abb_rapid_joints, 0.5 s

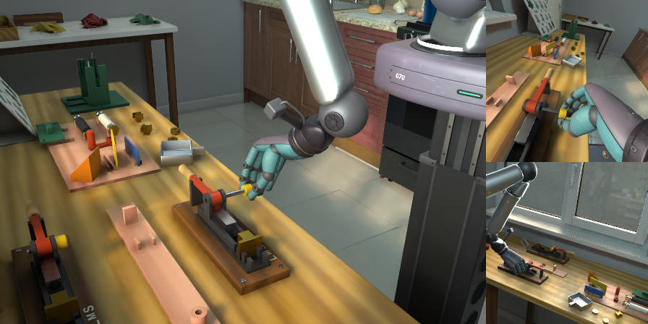R joints 33 68 16 132 48 -70 45, 339 -194 912, 43 -15 -89, -28 -96 3, 11, tips 16 30 124, 21 60 126, 4 53 125, -12 52 122, -27 53 109. Torso joints 860. Camera 820 396 1331, -56 -71 -43, -79 62 0
MoveAbsJ [33.4,68.3,16.2,131.9,48.2,-70.3,44.6], vmax, fine, tool0;
g_MoveTo 11.3;
Set_thumb [15.9,30.1,124.4];
Set_index [21.2,60.0,125.7];
Set_middle [3.7,52.9,125.0];
Set_ring [-12.5,51.5,121.7];
Set_little [-27.3,53.0,109.2];
Set_torso [859.9];

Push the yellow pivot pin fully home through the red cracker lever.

MoveAbsJ [33.2,68.5,16.2,131.2,48.5,-70.0,44.3], vmax, fine, tool0;
g_MoveTo 0.0;
Set_thumb [17.3,40.7,121.4];
Set_index [20.2,51.5,122.6];
Set_middle [3.7,50.9,124.0];
Set_ring [-12.5,50.5,121.7];
Set_little [-27.3,52.0,109.2];
